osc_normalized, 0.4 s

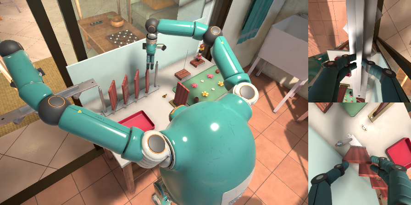R 551 -82 1076, 2 2 -100, -84 54 -1, 50, tips 0 -34 145, 12 33 147, -12 33 147. L 527 468 1126, -11 -14 -98, 99 3 -12, 6, tips 0 11 145, 12 -12 146, -12 -12 147. Base. Camera -167 390 1746, 52 -38 -77, -54 -84 5

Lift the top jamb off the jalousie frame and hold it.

[0.058, -0.014, -0.004, -0.019, 0.040, 0.043, 0.20, 0.000, 0.000, 0.000, 0.000, 0.000, 0.000, 0.000, 0.000, 0.000, -0.002, -0.003, 0.000, 0.000, 0.000, 0.000, 1.00, 0.000, 0.000, 0.000, 0.000, 0.000, 0.000, 0.000, 0.000, 0.000, 0.000, 0.000, 0.000]
